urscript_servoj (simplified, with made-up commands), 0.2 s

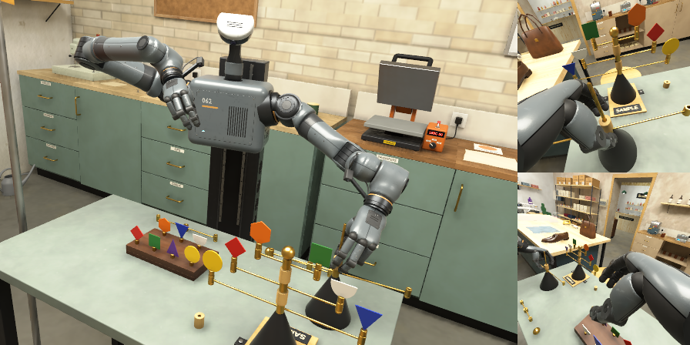R joints 101 79 -71 120 -92 48 -107, 480 15 375, 9 51 -85, 97 16 19, 46, tips 17 16 123, 26 78 124, 6 78 124, -13 40 67. L joints 31 60 -7 77 78 -67 9, 665 443 158, 2 -38 -92, -100 -1 -2, 42, tips 16 -17 123, 26 -76 125, 6 -76 125, -13 -40 67. Torso joints 616. Camera 1489 381 645, -92 -16 -35, -21 97 10
right: servoj([1.7660, 1.3810, -1.2387, 2.0974, -1.6143, 0.8407, -1.8600])
right: rq_move(133)
right: set_thumb([0.017, 0.016, 0.123])
right: set_index([0.026, 0.078, 0.124])
right: set_middle([0.006, 0.078, 0.124])
right: set_ring([-0.013, 0.040, 0.067])
left: servoj([0.5497, 1.0510, -0.1308, 1.3463, 1.3633, -1.1734, 0.1519])
left: rq_move(143)
left: set_thumb([0.016, -0.017, 0.123])
left: set_index([0.026, -0.076, 0.125])
left: set_middle([0.006, -0.076, 0.125])
left: set_ring([-0.013, -0.040, 0.067])
set_torso([0.616])

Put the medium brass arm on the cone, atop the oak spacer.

right: servoj([1.7660, 1.3816, -1.2385, 2.0982, -1.6146, 0.8406, -1.8595])
right: rq_move(131)
right: set_thumb([0.017, 0.015, 0.123])
right: set_ring([-0.013, 0.040, 0.066])
left: servoj([0.5690, 1.0620, -0.1255, 1.3320, 1.3737, -1.1945, 0.1457])
left: set_thumb([0.017, -0.017, 0.123])
